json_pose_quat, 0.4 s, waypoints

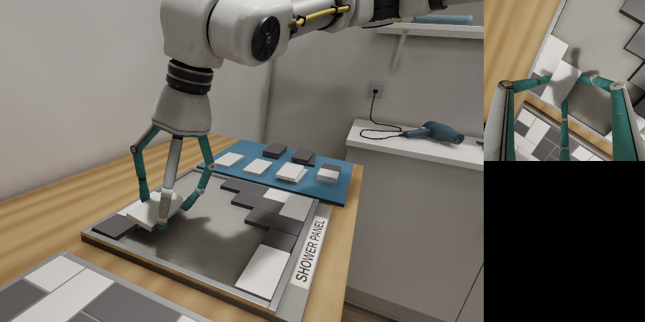R 619 -99 52, 20 -1 -98, -98 5 -20, 62, tips 0 -39 199, 31 18 199, -31 19 199. Base. Camera 373 253 303, 30 -88 -36, -93 -35 8
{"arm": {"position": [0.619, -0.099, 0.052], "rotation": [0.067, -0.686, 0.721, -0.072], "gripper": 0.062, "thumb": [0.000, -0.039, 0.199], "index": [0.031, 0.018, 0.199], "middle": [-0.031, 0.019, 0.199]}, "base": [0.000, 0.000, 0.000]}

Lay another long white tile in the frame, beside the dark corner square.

{"arm": {"position": [0.622, -0.081, 0.049], "rotation": [0.074, -0.686, 0.720, -0.075], "gripper": 0.047, "thumb": [0.000, -0.032, 0.198], "index": [0.029, 0.013, 0.199], "middle": [-0.029, 0.014, 0.199]}}
